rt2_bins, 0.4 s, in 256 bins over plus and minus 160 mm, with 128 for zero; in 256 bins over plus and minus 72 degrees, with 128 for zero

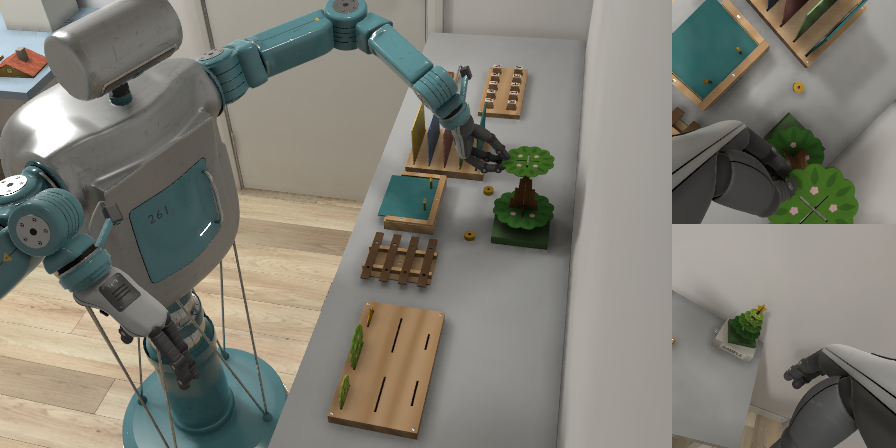R 496 -334 391, 0 0 -100, 100 0 0, 96, tips 15 -12 123, 21 106 124, 4 106 125. L 578 519 195, 86 35 -36, 36 6 93, 0, tips 18 -52 120, 21 -63 127, 5 -62 126. Base. Camera 1097 -653 1133, -49 57 -66, 80 59 -8

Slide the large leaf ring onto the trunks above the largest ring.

0 128 128 128 128 128 128 0 128 128 128 128 128 128 128 128 128 128 128 133 128 128 128 255 128 128 128 128 128 128 128 128 128 128 128 128
